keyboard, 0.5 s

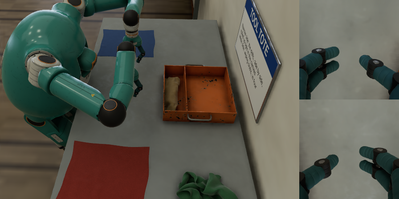R -92 912 934, 0 100 0, -100 0 4, 30, tips 0 -24 146, 12 23 147, -12 23 147. L -82 910 1174, 0 100 0, 100 0 -4, 29, tips 0 24 146, 12 -22 147, -12 -22 147. Base. Camera 1022, 0 71 70, 100 0 0

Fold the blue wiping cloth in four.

B -5 37 0.0
